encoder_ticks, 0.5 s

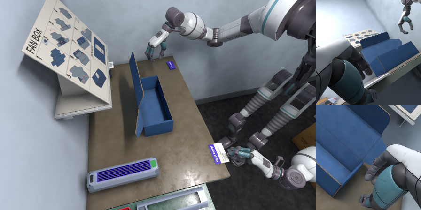R joints 14 46 34 122 53 -83 6, 545 -561 210, 9 0 -100, 99 -5 9, 34, tips 21 31 153, 30 85 154, 6 86 154. L joints 2 18 2 113 114 -50 -94, 497 117 15, 49 -69 -53, -30 43 -85, 36, tips 21 -30 153, 30 -87 155, 6 -86 154. Torso joints 475. Base. Camera 967 203 846, -29 -54 -79, -86 51 -3
2204,2570,2436,3438,2646,1099,2112,34,21,31,153,30,85,154,6,86,154,2073,2257,2069,3329,3342,1485,984,36,21,-30,153,30,-87,155,6,-86,154,475,0,0,2048

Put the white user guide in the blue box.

2204,2571,2435,3437,2646,1099,2112,34,21,31,153,30,85,154,6,85,154,2111,2219,2039,3292,3334,1486,960,34,21,-32,153,30,-84,155,5,-85,154,475,0,0,2048
